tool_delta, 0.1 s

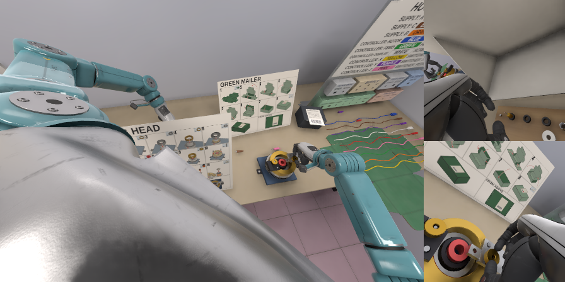R 366 573 259, 0 100 -1, 9 1 100, 9, tips 17 30 106, 18 66 107, 6 44 69. L -201 568 415, 0 100 0, -75 0 66, 11, tips 17 -28 107, 18 -66 107, 6 -44 74. Base. Head 39 58. Camera 674, 0 85 53, 100 0 0

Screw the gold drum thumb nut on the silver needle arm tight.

R500500501499499535496t500502499i500499499m500500500 L500500500500500500501t500500500i500500500m499500500 B500500500
